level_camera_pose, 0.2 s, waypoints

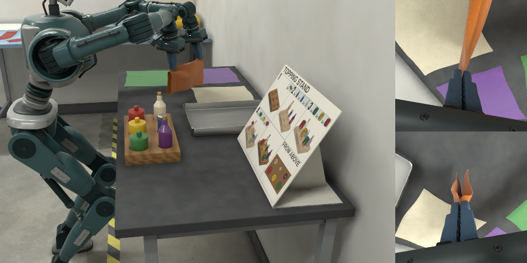R -97 490 1715, 8 99 14, -83 -1 56, 2. L 11 491 1883, 26 96 6, -80 19 57, 2. Base. Camera 1448, 0 41 91, 100 -1 0
R476622679508599514417499556002 L503623721526596506420519557002 B500500500

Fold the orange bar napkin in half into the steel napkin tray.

R478622682511598515425499566003 L510622721533595502430523568004
